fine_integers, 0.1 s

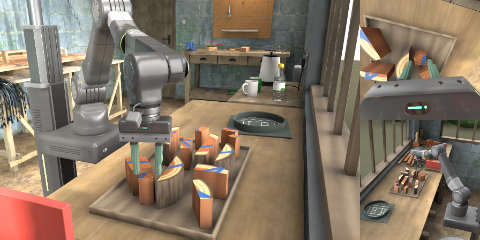R 559 -445 91, 0 0 -100, -95 -31 0, 39. Base. Camera 861 -1008 402, -35 89 -29, 93 37 0
55897,-44538,9136,25401,-18487,-64,3944,0,0,0

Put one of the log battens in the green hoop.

55900,-44501,7343,25397,-18484,-51,3944,3,-4,0
